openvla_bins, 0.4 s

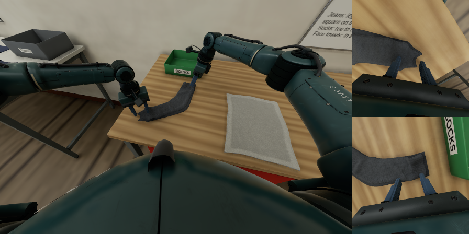R 97 -199 645, -26 52 81, 30 -76 58, 48. L -164 -25 556, 6 60 80, -94 30 -15, 48. Base. Head -5 52. Camera 1275, 0 -61 -79

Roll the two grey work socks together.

128 128 128 128 128 128 112 127 136 138 129 128 127 112 128 128 128 128 128
